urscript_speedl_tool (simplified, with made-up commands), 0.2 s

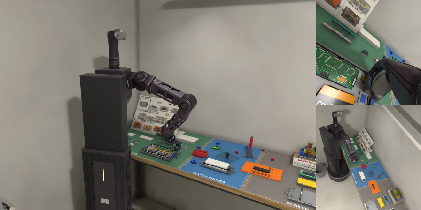R 113 748 1535, -1 100 0, 72 0 70, 0, tips 14 33 90, 16 44 90, 6 37 63, -8 34 56, -18 33 50. Base. Camera 754, 0 27 96, 100 -1 0

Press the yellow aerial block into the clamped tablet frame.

speedl(in_tool([0.005, 0.001, -0.072, 0.00, 0.00, 0.00]), a=5)
rq_move(226)
set_thumb([0.001, -0.009, 0.002])
set_index([-0.005, 0.014, 0.001])
set_middle([0.000, 0.000, 0.000])
set_ring([0.000, 0.000, 0.000])
set_little([0.000, 0.000, 0.000])
set_base([0.000, 0.000, 0.00])
